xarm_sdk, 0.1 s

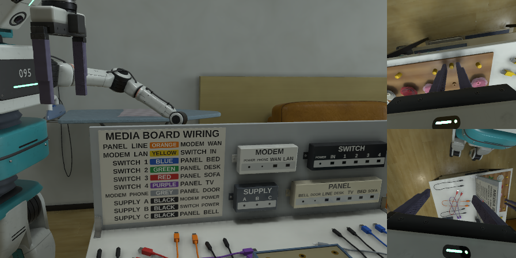R 342 -149 453, 0 0 -100, 0 100 0, 128. L 490 422 27, 4 -14 -99, 95 30 0, 28. Base. Camera 692 -777 538, -12 97 -23, 99 13 2
right.set_servo_cartesian([341.6, -149.4, 452.6, 180.0, 0.0, -180.0])
right.set_gripper_position(850)
left.set_servo_cartesian([489.6, 422.2, 26.7, -180.0, 8.6, 107.6])
left.set_gripper_position(186)
base.move(0.0, 0.0, 0.0)

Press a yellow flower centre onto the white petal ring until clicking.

left.set_servo_cartesian([489.6, 422.0, 26.8, -180.0, 8.6, 107.5])
left.set_gripper_position(0)
base.move(0.0, 0.1, 0.0)
